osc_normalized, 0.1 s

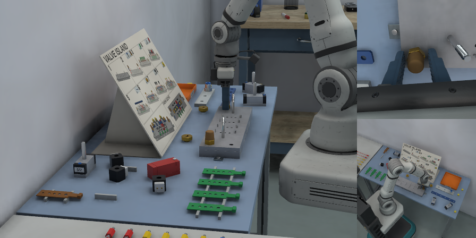R 423 -136 44, 0 0 -100, -31 95 0, 34. Camera -178 1516 566, 40 -86 -31, -91 -41 -2

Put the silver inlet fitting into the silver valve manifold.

[0.000, 0.000, 0.050, 0.000, 0.000, 0.000, 0.38]
